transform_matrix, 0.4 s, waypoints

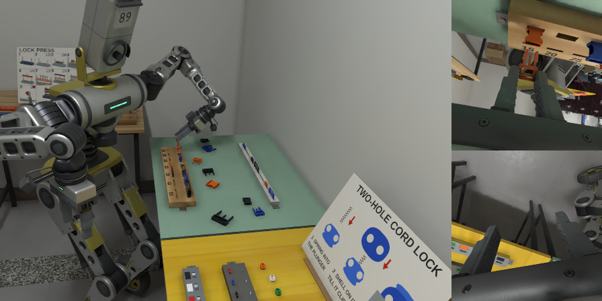R 381 -410 222, 0 0 -100, -98 17 0, 70. L 107 335 90, -55 -52 -66, 68 -73 0, 21. Base. Camera 995 -867 790, -43 78 -45, 86 51 7
right matrix: -0.174 -0.985 0.002 0.381 -0.985 0.174 -0.005 -0.410 0.004 -0.003 -1.000 0.222; gripper: 0.070
left matrix: 0.480 0.684 -0.549 0.107 0.449 -0.729 -0.517 0.335 -0.754 0.002 -0.657 0.090; gripper: 0.021
base: 0.000 0.000 0.000

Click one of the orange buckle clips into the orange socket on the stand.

right matrix: -0.174 -0.985 0.000 0.381 -0.985 0.174 -0.007 -0.410 0.006 -0.001 -1.000 0.222
left matrix: 0.481 0.684 -0.549 0.107 0.448 -0.730 -0.516 0.335 -0.754 0.002 -0.657 0.087; gripper: 0.000
base: 0.000 0.000 -0.001
